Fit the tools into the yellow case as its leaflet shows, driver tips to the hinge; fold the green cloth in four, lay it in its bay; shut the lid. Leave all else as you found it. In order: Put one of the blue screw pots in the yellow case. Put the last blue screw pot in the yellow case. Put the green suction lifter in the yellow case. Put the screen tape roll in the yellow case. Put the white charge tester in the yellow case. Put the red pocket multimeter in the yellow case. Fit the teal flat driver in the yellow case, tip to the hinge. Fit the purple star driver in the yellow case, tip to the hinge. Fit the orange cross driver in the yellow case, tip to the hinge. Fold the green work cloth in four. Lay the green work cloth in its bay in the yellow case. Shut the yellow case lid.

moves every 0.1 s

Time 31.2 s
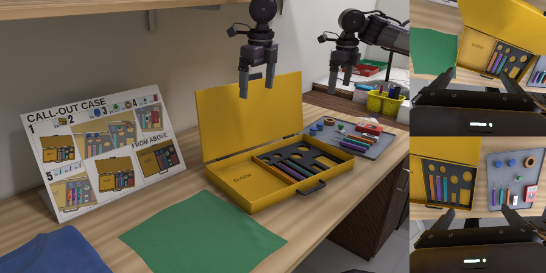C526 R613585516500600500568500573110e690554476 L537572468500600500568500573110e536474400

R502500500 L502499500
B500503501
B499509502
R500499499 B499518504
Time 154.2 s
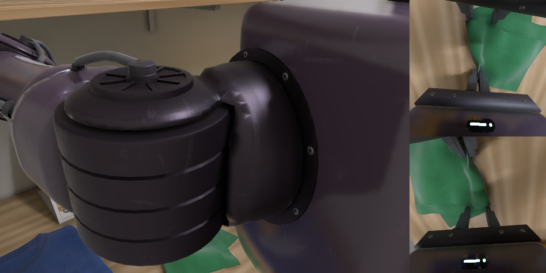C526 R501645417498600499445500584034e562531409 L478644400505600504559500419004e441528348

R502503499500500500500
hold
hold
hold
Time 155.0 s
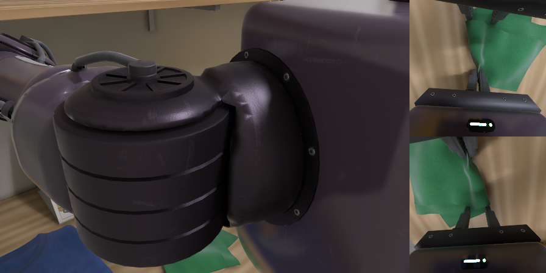C526 R501645417498600499445500584034e562532409 L478644400505600504559500419004e441528349

hold
R502503499500500500490
R502503499500500500490
R501502499500500500490
R501502500500501500490
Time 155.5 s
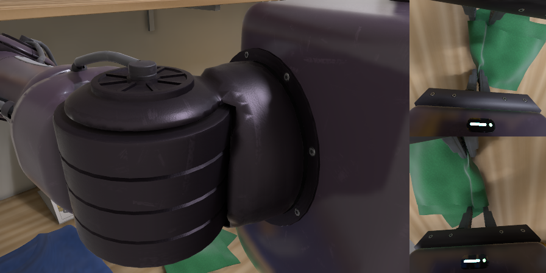C526 R501645417498600498445500583024e562532409 L478644400505600504559500419004e441528349

hold
R502503499501500500492
R502503499501500500492
R502502500500500500495
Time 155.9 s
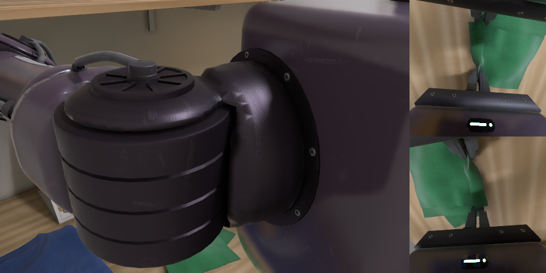C526 R500645417498600499445500584006e562532409 L478644400505600504559500419004e441528349

hold
hold
hold
hold
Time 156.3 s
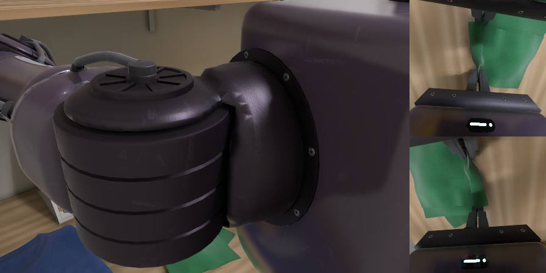C526 R500645417498600498445500584003e562532409 L478644400505600504559500419004e441528349

hold
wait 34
R503487500500497502500 L501489499499499501500
R503472500499494503500e511479507 L501478499
R503465499e510476505 L503470499
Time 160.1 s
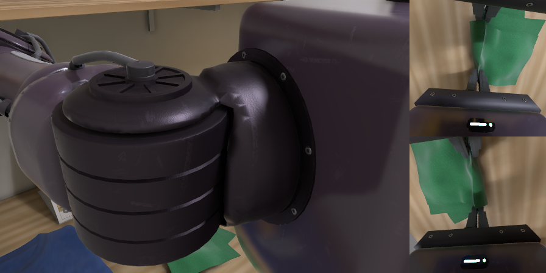C526 R501640417496600497441500581003e565527410 L478639400505600504560500420004e440525348

R505465497e509478503 L505468497
R507467496500499500500e511478503 L507467496
R509468495 L509468495
R512469494 L512469494
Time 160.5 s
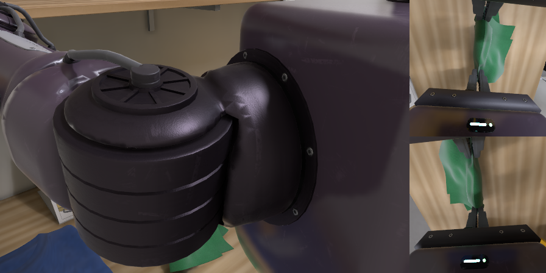C526 R503627416496600497440499580003e571516412 L480627399505600504560500420004e438517345

R514470493 L514471493
R516471492 L516471493
R519473492 L518473492
R522477493 L522477492500499501500e508488505
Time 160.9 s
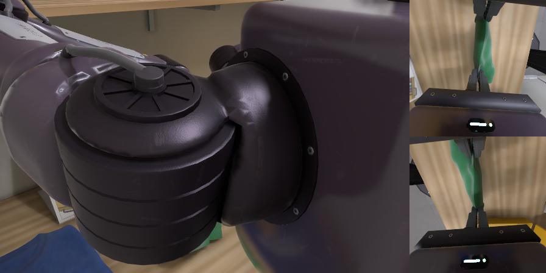C526 R510612412495600497440499580003e580509413 L487612396505600504560500420004e438511344

R526482494501499501500 L527482493e512489509
R529488495501498501500 L531488493501498501500
R531494496501498501500e528493500 L532493494502497502500
R531498497502498501500e529494499 L532498495502498502500
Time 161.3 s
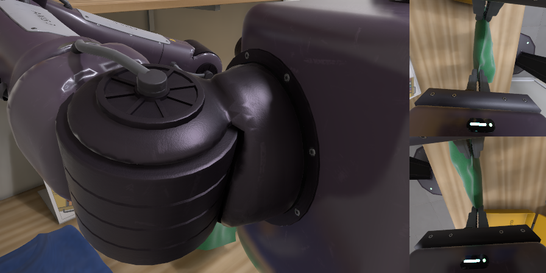C526 R521606411494600499439498579003e594504413 L498607393503600506562503421004e444507348

R530500496502497501500e529498499 L532500495502498502500
R528500497502497501500e528499498 L530500495502498501500
R524500497502498501500 L525500496501498501500
R513499498 L514500497
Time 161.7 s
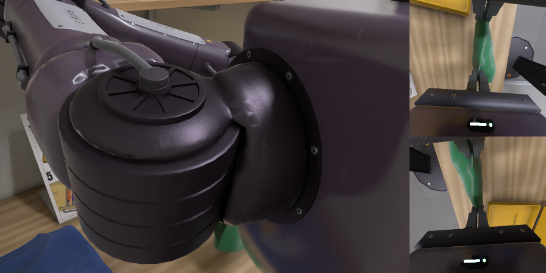C526 R535606410491600502436493576003e606503412 L513607391499600508564507424004e453508356

hold
R499500498
L498500498
hold
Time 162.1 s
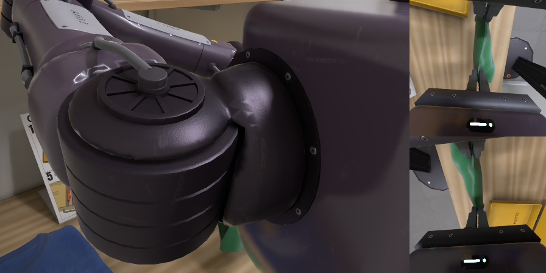C526 R536607410492600502435493576003e607503412 L514607391499600508565507424004e454508356

L501499499501500500500
L501499499
hold
hold
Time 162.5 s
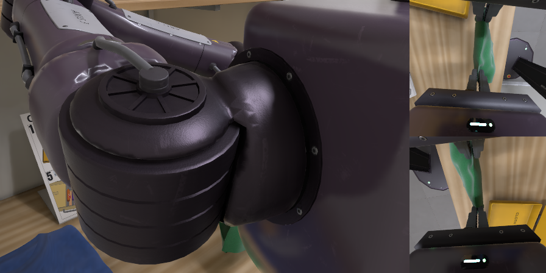C526 R536607410492600502435493576003e607503412 L514607391499600509565507424004e454508356

hold
hold
hold
hold
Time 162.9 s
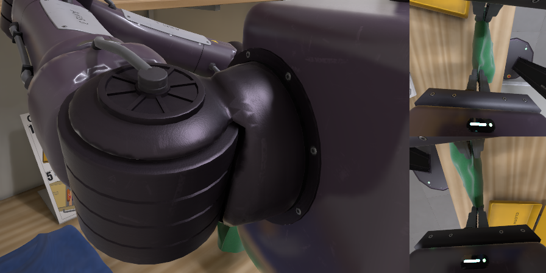C526 R536607410492600502435493576003e607503412 L514607391499600509565507424004e454508356

hold
hold
hold
hold
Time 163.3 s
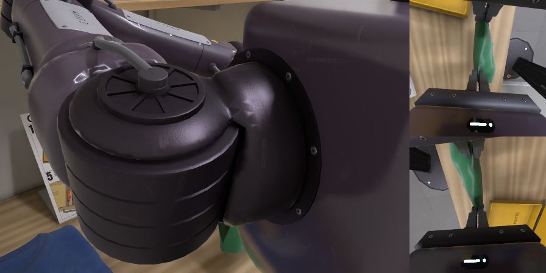C526 R536607410492600502435493576003e607503412 L514607391499600509565507424004e454508356

hold
hold
hold
B502496497
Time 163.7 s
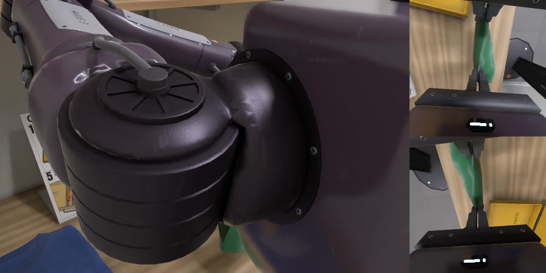C526 R536607410492600502435493576003e607503412 L514607391499600509565507424004e454508356

B508484490
L501500500 B515470481
B520460473
B522455469
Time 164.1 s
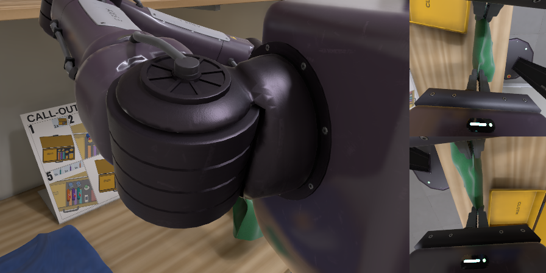C526 R549606420492600503440493579003e621503419 L526607403500600509561507421004e465508371

B521455470
B518461475
B513473482
B506488492
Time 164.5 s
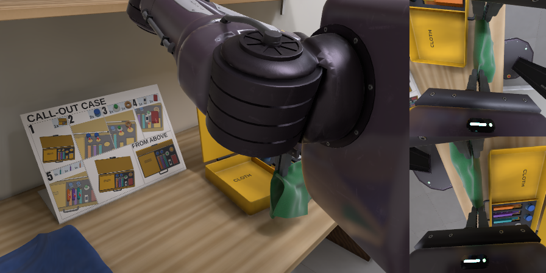C526 R573607435491600503446493584003e642503428 L549607420500600509554507416004e482508392

hold
hold
hold
hold
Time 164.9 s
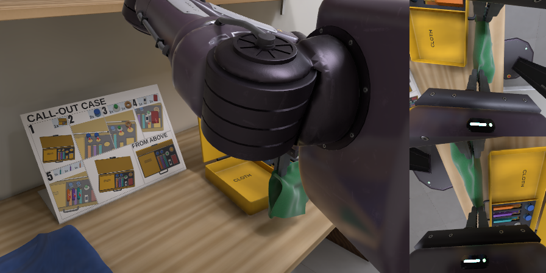C526 R570606434493600503446493584003e642503428 L546607419501600509554507416004e483508392

hold
hold
hold
hold
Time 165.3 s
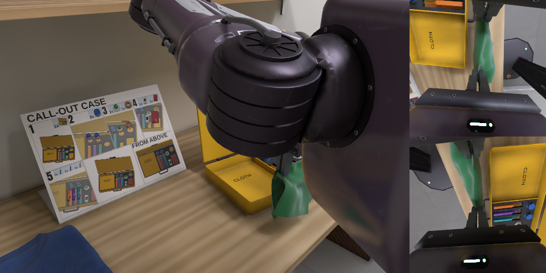C526 R572607435492600503446493584003e643503428 L548607420500600509554507416004e483508393

hold
hold
hold
hold
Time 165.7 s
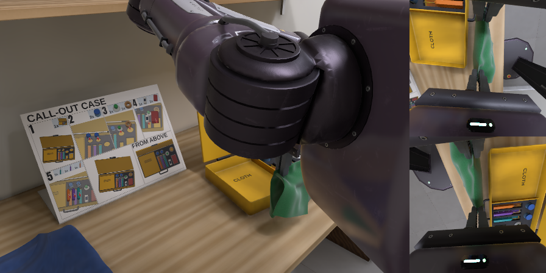C526 R572607435492600503446493584003e643503428 L548607420501600509554507416004e483508393

hold
hold
hold
hold
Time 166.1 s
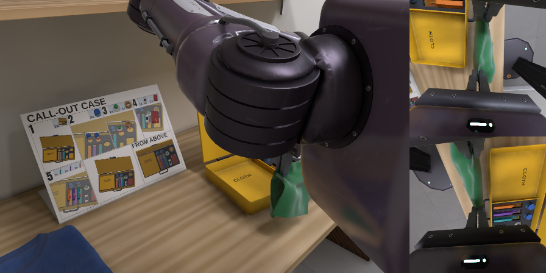C526 R572607435492600503446493584003e643503428 L548607420501600509554507416004e483508393

hold
hold
R499511507 L499511507
R497523515 L498523515
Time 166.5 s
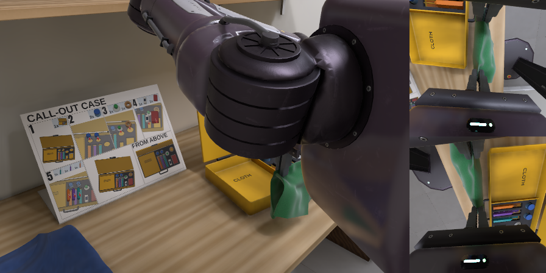C526 R572607435492600503446493584003e642504429 L548607420501600509554507416004e484510393

R494527520 L495527519
R492525522 L492525521
R489522522 L488522522
R486519522 L487519522
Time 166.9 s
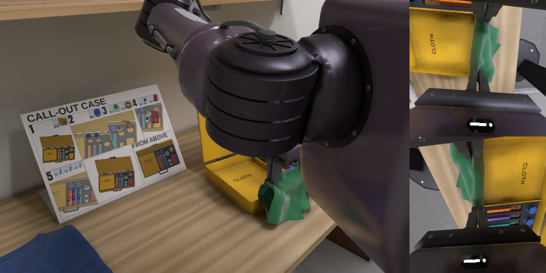C526 R568620446492600502446494584003e636511432 L544620431500600509554507416004e485517395

R484517523e475511506 L485517523e503509502
R484516524 L484516524e506507503
R484515525 L483516524
R484515525 L483516525
